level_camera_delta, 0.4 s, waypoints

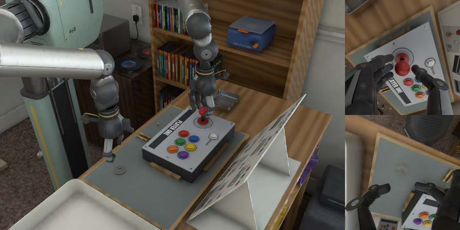R -194 719 781, 1 100 3, 18 -3 98, 48, tips 0 -34 129, 23 102 129, 0 32 131, -23 98 133. L 95 695 959, 0 100 0, 40 0 -91, 40, tips 0 29 145, 23 -28 146, 0 -28 146, -23 -28 146. Base. Camera 819, -1 60 80, 100 2 0

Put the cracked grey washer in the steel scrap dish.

R500500500500500500501t500500500i500500500m500500500r500505495 L502500501499398500500t500501500i500500500m500499500r500500500
